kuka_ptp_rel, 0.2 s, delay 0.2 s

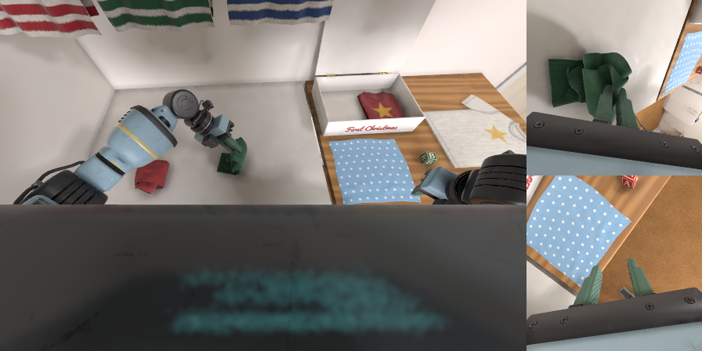R joints 70 88 -75 144 48 -80 100, 318 -392 278, 29 -22 -93, -61 -79 0, 40. L joints 63 26 -52 78 81 -76 25, 517 86 193, -8 -59 -80, -13 -79 59, 8. Torso joints 469. Base. Head 0 62. Camera 136 0 728, 47 0 -88, 0 -100 0

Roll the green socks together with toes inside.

L: PTP_REL {A1 -2.39, A2 0.00, A3 3.35, A4 -2.15, A5 5.03, A6 0.68, A7 -4.80}
L: GRIP(5.6)
